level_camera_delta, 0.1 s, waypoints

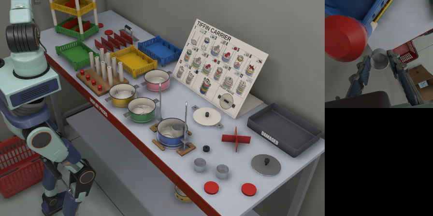R -694 776 1939, -1 100 1, 40 2 -92, 42. Base. Camera 1011, 0 63 78, 100 0 0

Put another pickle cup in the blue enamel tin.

R534434465500500500491 B500500500
